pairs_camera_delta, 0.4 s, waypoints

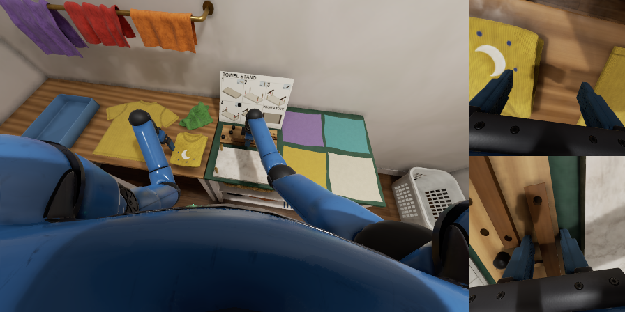R 78 -87 924, -6 43 90, -13 89 -43, 39. L -374 -49 822, 0 44 90, -99 -12 6, 94. Base. Head 8 64. Camera 824, 0 -44 -90

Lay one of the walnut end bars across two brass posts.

R: position x=+0 y=+0 z=+0 rotation rx=+0.0 ry=+0.0 rz=+0.2 grip=-39 | L: position x=+0 y=+0 z=+0 | base forward=+0 left=+0 turn_left=+0.0
